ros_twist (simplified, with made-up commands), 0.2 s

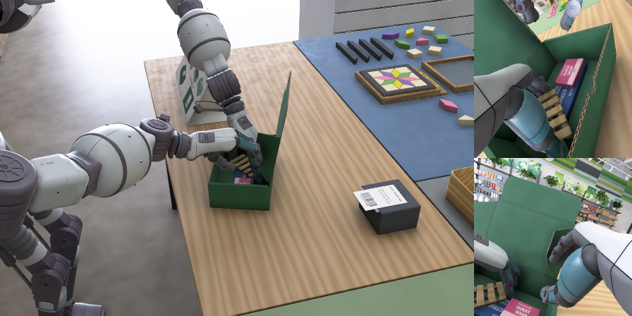R 705 -166 144, 50 26 -83, 87 -10 49, 51, tips 21 23 153, 30 93 155, 6 95 155. L 719 -25 21, 2 -2 -100, -61 79 -3, 115, tips 21 10 153, 30 -124 155, 6 -128 154. Base. Camera 713 -1281 941, -1 82 -58, 100 -1 -4

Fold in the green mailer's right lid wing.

right_twist: {linear: {x: -0.159, y: -0.034, z: 0.009}, angular: {x: 0.12, y: 0.23, z: -0.02}}
right_gripper: {position: 0.051}
right_thumb: {thumb_x: 0.000, thumb_y: 0.000, thumb_z: 0.000}
right_index: {index_x: 0.000, index_y: 0.000, index_z: 0.000}
right_middle: {middle_x: 0.000, middle_y: 0.000, middle_z: 0.000}
left_twist: {linear: {x: 0.000, y: 0.000, z: 0.000}, angular: {x: 0.00, y: 0.00, z: 0.00}}
left_gripper: {position: 0.098}
left_thumb: {thumb_x: -0.001, thumb_y: -0.035, thumb_z: 0.009}
left_index: {index_x: 0.000, index_y: 0.023, index_z: 0.011}
left_middle: {middle_x: 0.000, middle_y: 0.010, middle_z: 0.000}
cmd_vel: {linear: {x: 0.000, y: 0.000}, angular: {z: 0.00}}
